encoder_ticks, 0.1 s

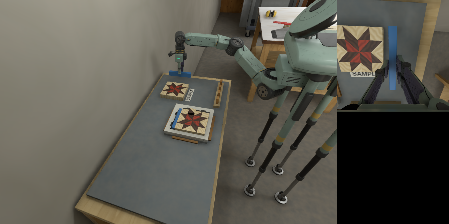R joints 49 114 -90 67 -69 98 17, 816 -138 974, 2 -1 -100, 4 -100 1, 17. Torso joints 585. Base. Camera 479 987 1647, 28 -68 -68, -94 -32 -7
2605,3343,1027,2812,1263,3169,2247,17,585,0,0,2048

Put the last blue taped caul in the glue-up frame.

2633,3354,1076,2961,1293,3162,2382,9,584,0,0,2048
